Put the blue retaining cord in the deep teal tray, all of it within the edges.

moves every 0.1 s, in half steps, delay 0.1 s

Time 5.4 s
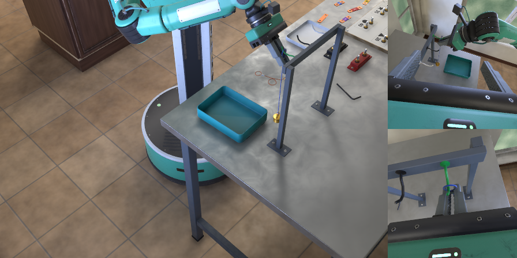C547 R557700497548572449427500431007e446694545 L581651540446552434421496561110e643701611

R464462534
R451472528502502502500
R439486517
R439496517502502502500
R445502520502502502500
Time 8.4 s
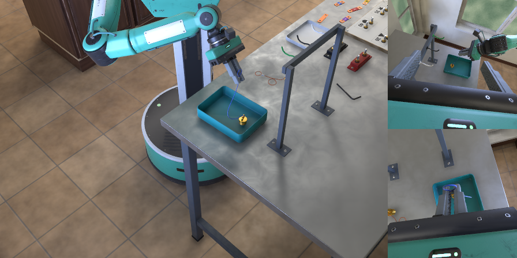C547 R527733509541577452423500436007e416718545 L581651540446552434421496561110e643701611

R475594527504500504500
R475594525504500504500
R475594527504500504500
R473594525504502502500
R477580523
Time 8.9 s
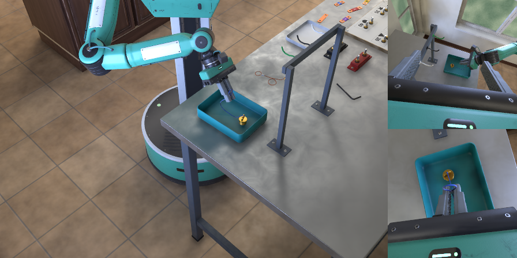C547 R521759515538580454423500436007e408732550 L581651540446552434421496561110e643701611

R481566519502500502500
R487550515
R489534512502500502500
R494518508
hold
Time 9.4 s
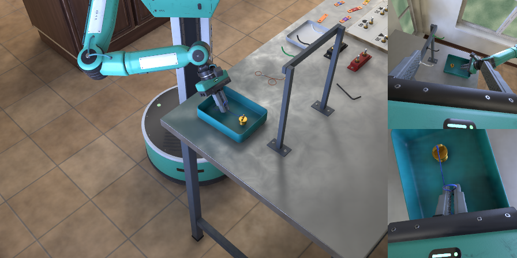C547 R518771518537582455423500436007e405738553 L581651540446552434421496561110e643701611

R498498502
hold
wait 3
R498498502500500500533
hold
hold
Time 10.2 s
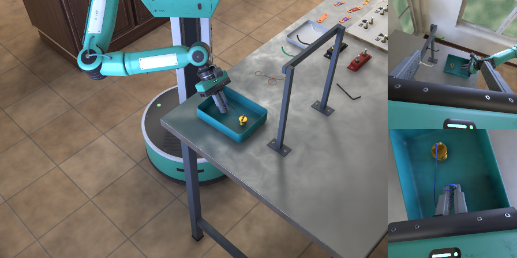C547 R517771518537582455423500436023e405738553 L581651540446552434421496561110e643701611

hold
R498494502
R494478508
R489456514
R483428523
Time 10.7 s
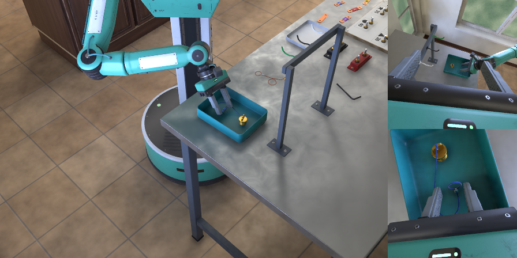C547 R517768519537582455423500436040e404737553 L581651540446552434421496561110e643701611

R477408529500500500525
R475396531
R475396531500500500537
R479414527
R483438519
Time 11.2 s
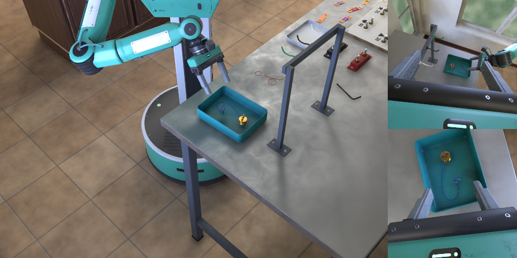C547 R511744526537581455423500436080e401726549 L581651540446552434421496561110e643701611

R491464512
hold
hold
hold
hold
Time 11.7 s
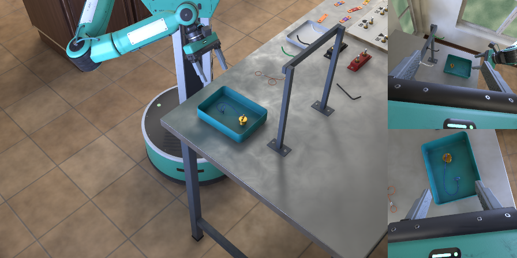C547 R510738528537582455423500436080e401723548 L581651540446552434421496561110e643701611

hold
R498498502
hold
hold
hold
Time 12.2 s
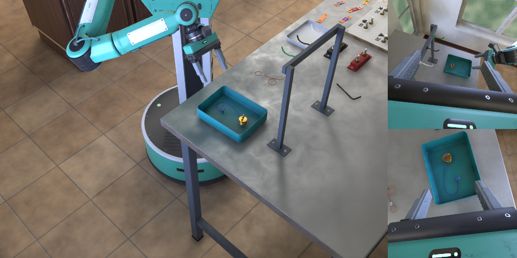C547 R510738528537582455423500436080e401723548 L581651540446552434421496561110e643701611

hold
hold
hold
hold
hold
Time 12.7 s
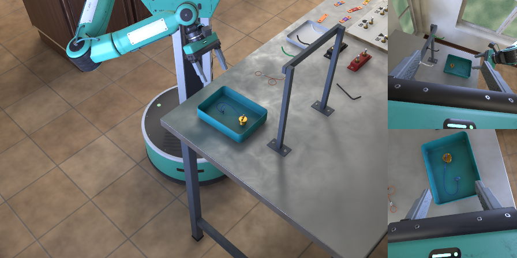C547 R510738528537582455423500436080e401723548 L581651540446552434421496561110e643701611

done
